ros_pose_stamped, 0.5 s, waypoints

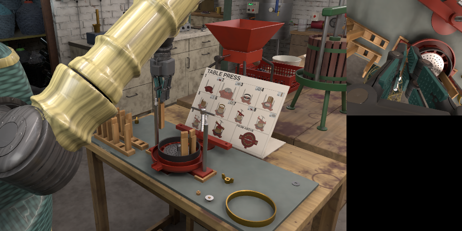R 756 -14 235, 0 1 -100, 4 -100 -1, 6. Base. Camera -211 -692 652, 77 50 -39, 55 -84 0
pose: {position: {x: 0.7556, y: -0.0141, z: 0.2350}, orientation: {x: -1.000, y: -0.020, z: -0.001, w: 0.005}}
gripper: {position: 0.0059}
base: {forward: 0.0000, left: 0.0000, turn_left: 0.000}

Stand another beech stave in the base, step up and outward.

pose: {position: {x: 0.7181, y: -0.1806, z: 0.2580}, orientation: {x: -0.990, y: -0.142, z: 0.002, w: 0.001}}
gripper: {position: 0.0001}
